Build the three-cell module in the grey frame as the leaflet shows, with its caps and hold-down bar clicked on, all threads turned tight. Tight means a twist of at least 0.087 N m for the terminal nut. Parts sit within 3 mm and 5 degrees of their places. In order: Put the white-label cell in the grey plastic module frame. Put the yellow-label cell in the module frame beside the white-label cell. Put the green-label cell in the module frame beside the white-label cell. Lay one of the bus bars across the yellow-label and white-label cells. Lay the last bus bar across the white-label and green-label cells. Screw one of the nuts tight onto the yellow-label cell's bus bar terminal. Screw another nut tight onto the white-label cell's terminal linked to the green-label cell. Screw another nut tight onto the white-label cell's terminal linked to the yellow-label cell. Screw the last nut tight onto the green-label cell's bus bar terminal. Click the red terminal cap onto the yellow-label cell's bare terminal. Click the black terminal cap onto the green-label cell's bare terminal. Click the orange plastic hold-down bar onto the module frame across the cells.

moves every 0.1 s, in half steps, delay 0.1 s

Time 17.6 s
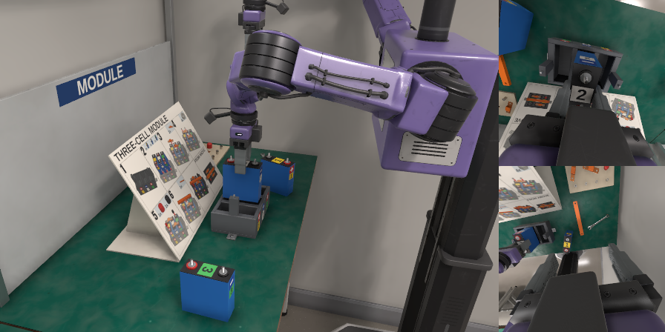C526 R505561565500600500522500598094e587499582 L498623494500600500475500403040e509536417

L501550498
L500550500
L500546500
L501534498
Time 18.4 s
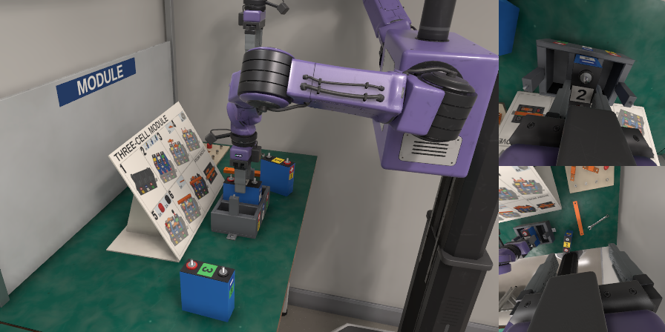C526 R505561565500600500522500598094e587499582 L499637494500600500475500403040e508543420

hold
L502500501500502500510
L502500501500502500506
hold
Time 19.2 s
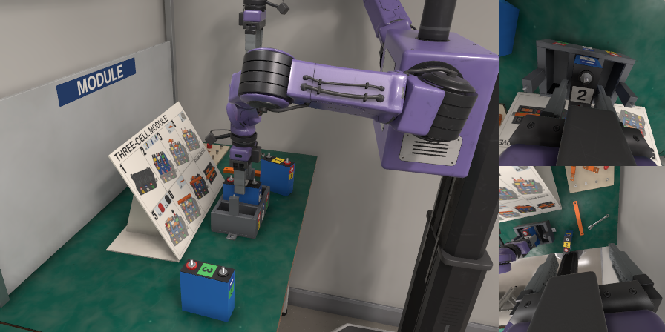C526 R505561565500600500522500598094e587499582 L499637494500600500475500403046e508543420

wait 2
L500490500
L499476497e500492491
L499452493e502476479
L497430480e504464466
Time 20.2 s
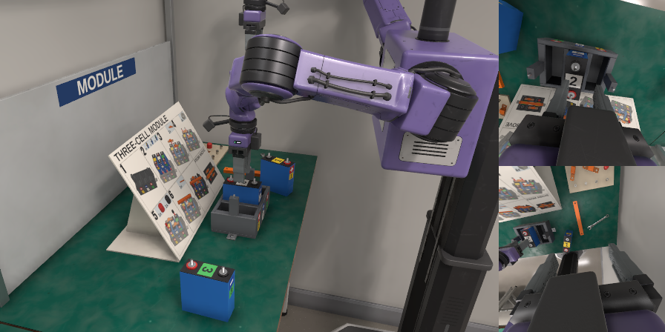C526 R505561566500600500522500598094e587500582 L497624488500600501475500403046e509535411

L473454339e546486348
L473464335498502499500e556498349
L472472334e567508354
L473478332498504499500e577520362
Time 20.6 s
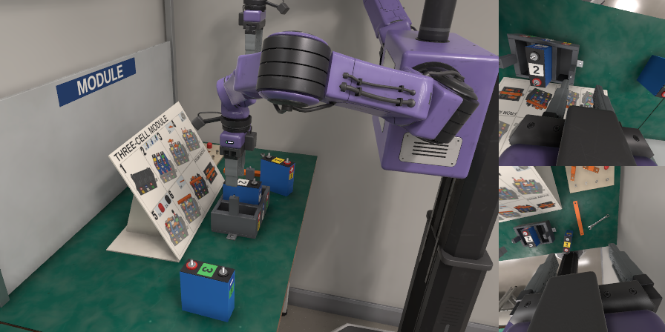C526 R505561565500600500522500598094e587500582 L493615463499600501474501404046e516532387

L471484331e585530373
L471486331e591540383
L472490334498502499500
L473492339498502499500
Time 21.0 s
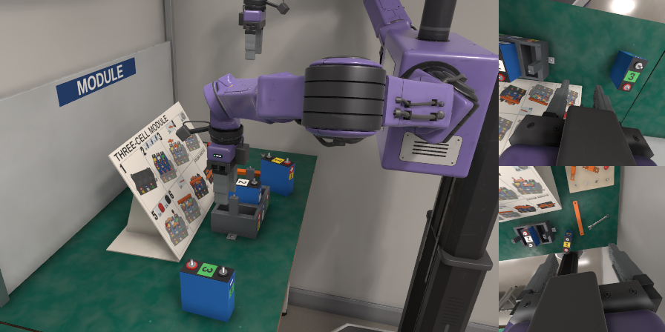C526 R505561565500600500522500598094e587499582 L489612436499600501472501404046e529536365

L478496357
L482496380498502499500
L485500411
L489500438
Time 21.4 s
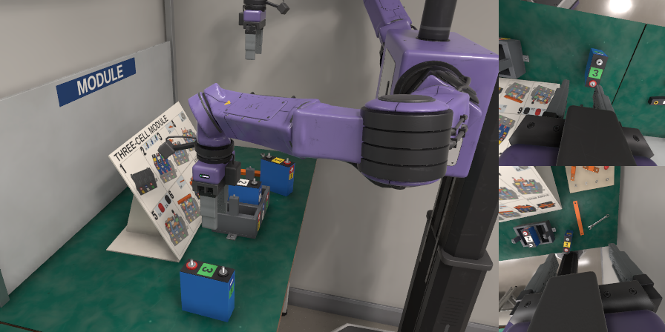C526 R505561565500600500522500598094e587499582 L485611413500600501471501404046e543543353

L493502465
L498500483
hold
hold
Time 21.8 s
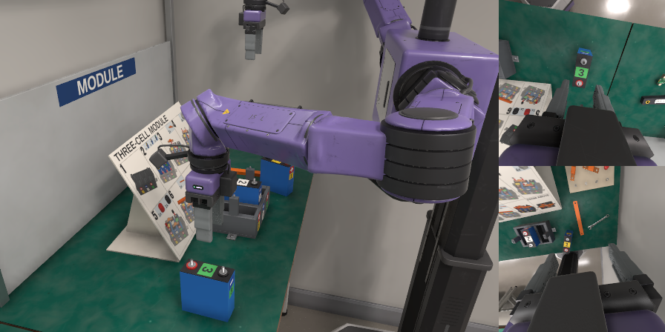C526 R505561565500600500522500598094e587499582 L484611405500600501471501404046e546545350

hold
hold
R500510496502502501500
R498536486504510500500
R497574471509518500500e477500488
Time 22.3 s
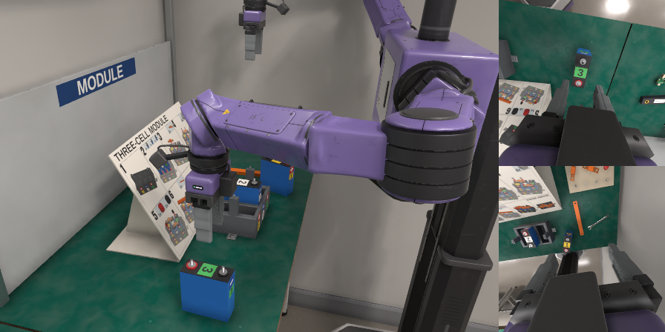C526 R505562565500600500522500597094e587499582 L484611405500600501471501404046e547545350

R498616452513528500500e463502481
R507652436516532504500e450504474
R524680420515534506500e442504469
R548694408509532509500e437506465
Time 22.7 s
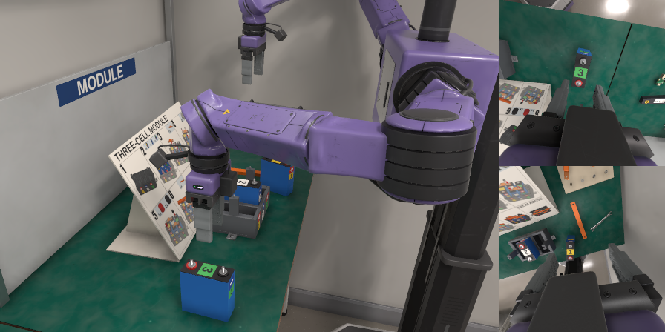C526 R505580557500600508537493593094e582499579 L484611405500600501471501404046e547545350

R575696399500528509500e435510464
R599680396490524506500e440512464
R614654399483518502500e446516470
R613620410480514499500e455516474
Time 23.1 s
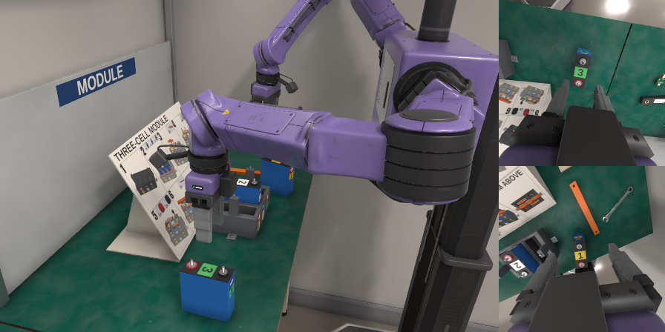C526 R517611542498600509551493586094e572501573 L483611405500600501471501404046e547545350

R595584430482510495500e465512480
R566550456e479508489
R534524477492504498500
hold
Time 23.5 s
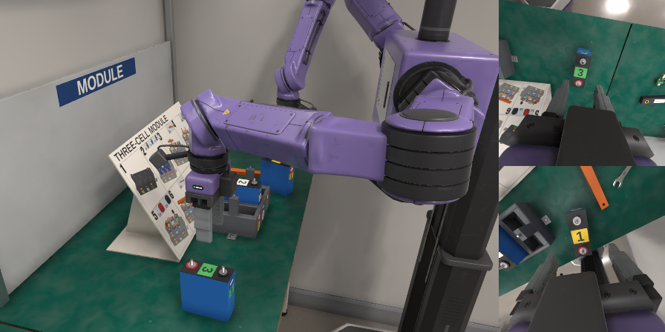C526 R531625531500600501556499583094e565502568 L484611405500600501471501404046e547545350

hold
hold
hold
R500508500501500498470
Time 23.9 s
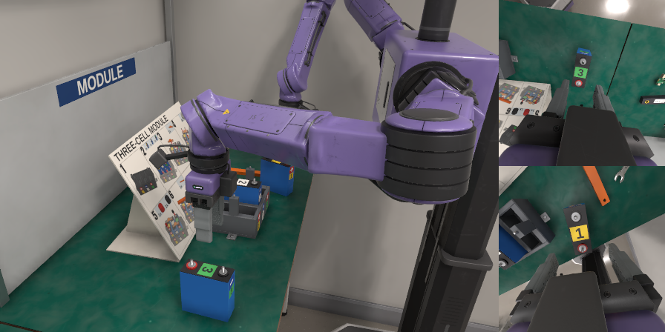C526 R532625531500600500556500583094e565503569 L484611405500600501471501404046e547545350

R503518499
R503536499
R503550499
R502556501
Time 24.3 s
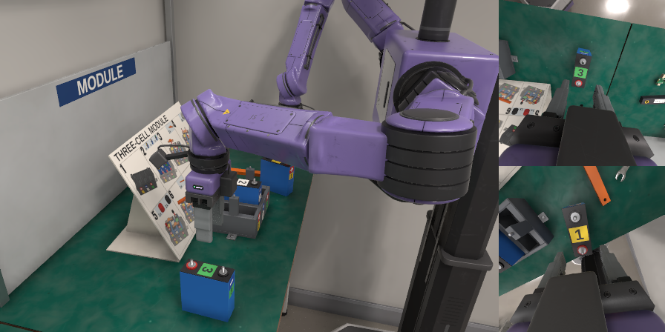C526 R532629531500600500557500583064e563504567 L484611405500600501471501404046e547545350

R502556501e460528477
R500546500e468526483
R500534500
hold
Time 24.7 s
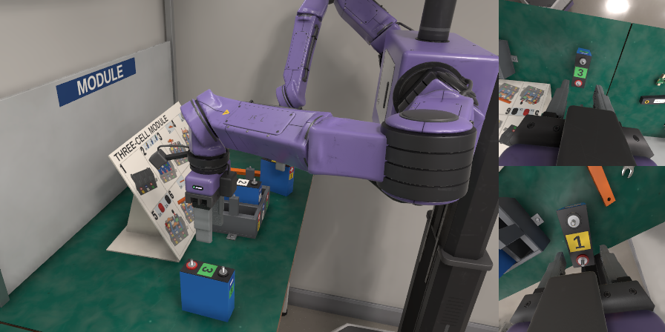C526 R532637530501600500556500583064e556508563 L483611405500600501471501404046e547546350

hold
R500502500
hold
hold
R500500500500500500466
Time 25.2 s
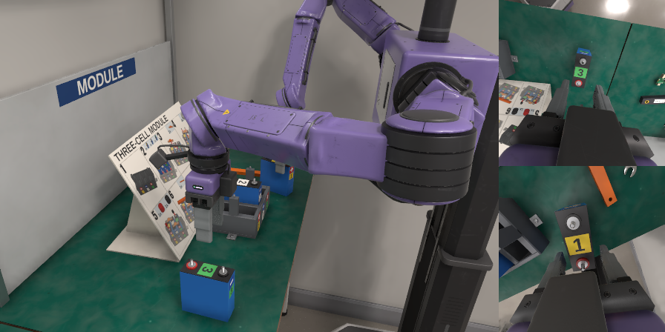C526 R532639531500600500556500583064e554510562 L484611405500600501471501404046e547546350

hold
hold
R500500500
R500496500
R500488500
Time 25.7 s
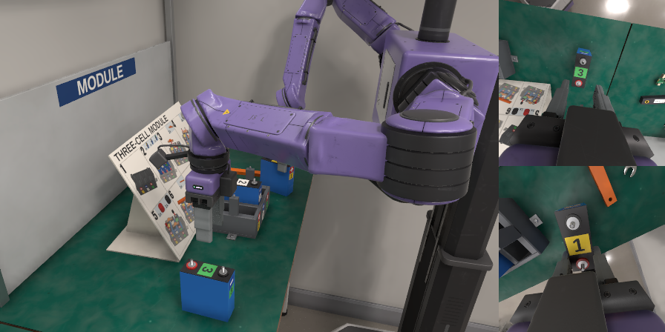C526 R532639531500600500557500582040e554510562 L484611405500600501471501404046e547546350

R500472500
R499450497
R496426491501498503500
R490400481501496503500e560458524
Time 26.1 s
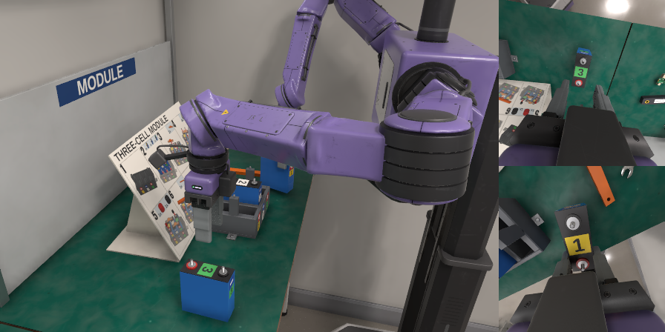C526 R532635531501600500557499582040e557508564 L483611405500600501471501404046e547546350

R481384467501494503500e561458521
R470376450501490503500e553462512
R459380431501486503500e531470493
R448388414499482502500e508480472
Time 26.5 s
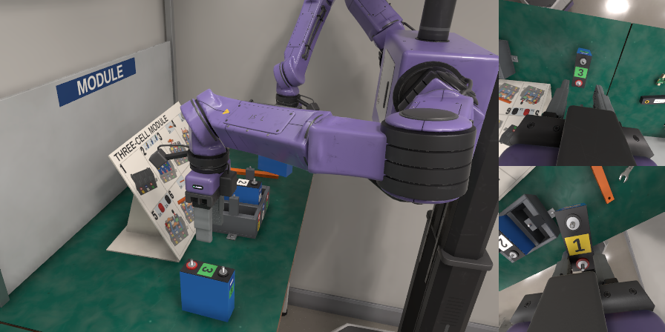C526 R529617525501600500554499584040e566502568 L484611405500600500471501404046e547545350

R440402399499480502500e485488456
R435418387499478502500e465496441
R431434378499478502500e451506429
R430450375499476502500e443516418
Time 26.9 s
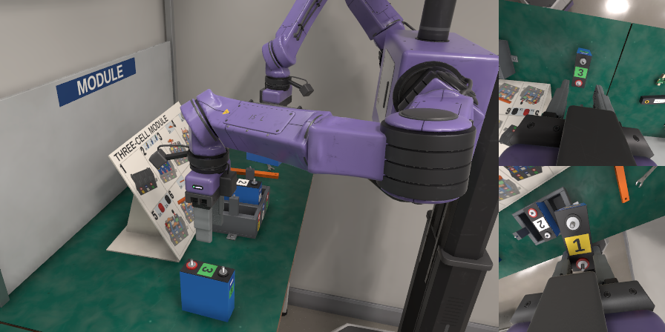C526 R519603509502600500544499590040e565499562 L483611405500600500471500404046e546545350

R428468374498476504500e440526412
R431486378498476504500e438534411
R439504392498480504500e442540416
R451520411501484503500e450542427
